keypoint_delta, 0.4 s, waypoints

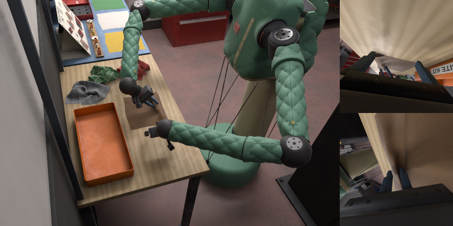R -27 1128 1158, 62 76 20, -72 65 -23, 22. L -2 1113 947, -18 78 60, -95 1 -30, 110. Base. Camera 2011, 4 72 70, 100 -5 0

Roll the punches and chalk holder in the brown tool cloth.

R495503498505492503508495504 L500500500495501498504501501 B500500500
